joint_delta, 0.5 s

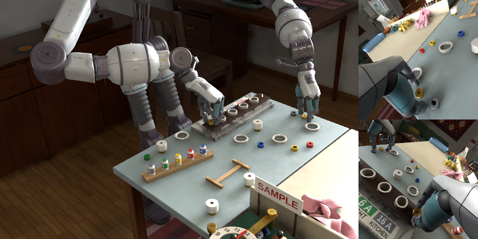R joints 44 56 -64 123 21 -65 60, 537 -173 852, 0 0 -100, 98 18 0, 9, tips 22 37 153, 23 78 155, 9 55 79. L joints 60 43 -72 89 49 -43 20, 729 159 801, 0 -1 -100, -86 50 -1, 27, tips 21 -25 153, 22 -90 155, 8 -54 93. Torso joints 550. Base. Camera 1503 -1176 1673, -65 57 -51, 68 73 -6

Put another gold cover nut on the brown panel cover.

R501500501501501499500491t501509497i502490498m500500500 L501501501503501495500497t500496500i500503500m500500500 B500500500
